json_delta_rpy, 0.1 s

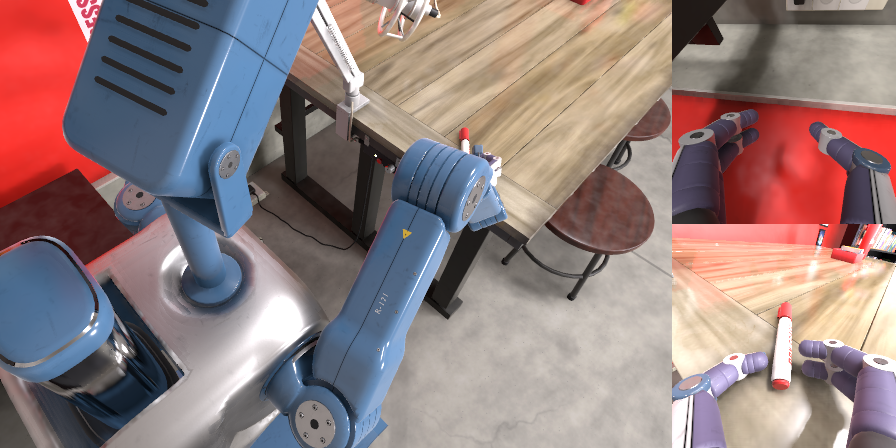R 716 -29 752, 74 56 -38, 65 -74 18, 31, tips 0 -24 130, 12 22 130, -12 24 130. L 566 738 504, 16 66 -74, -99 11 -12, 56, tips 0 37 145, 12 -36 147, -12 -36 147. Camera -26 -311 1491, 43 40 -81, 71 -70 3

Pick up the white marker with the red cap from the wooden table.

{"right": {"position": {"x": 0.1, "y": 0.3, "z": 3.9}}}
